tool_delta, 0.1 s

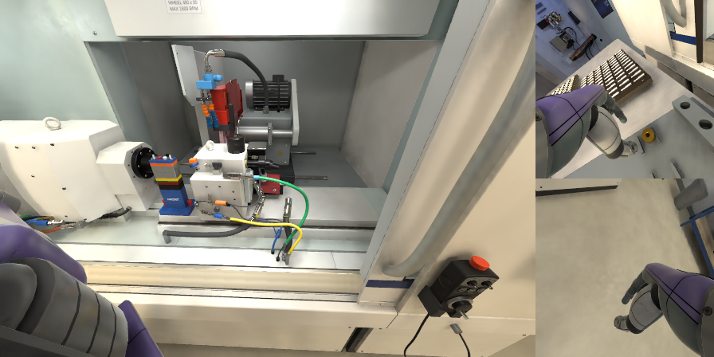R 329 816 -271, -32 88 -36, 90 39 16, 13, tips 14 27 125, 15 67 125, 6 43 74, -10 40 66. L -701 451 -15, 0 100 0, 100 0 -4, 22, tips 15 -20 124, 15 -72 125, 6 -43 74, -10 -40 66. Base. Head 37 31. Camera 1456, 0 52 85, 100 0 0

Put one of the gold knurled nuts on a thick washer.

R500500500500500500499t500501500i500499499m500500500r500500500 L516500527499500500501t500500500i500500500m500500500r500500500 B500500500
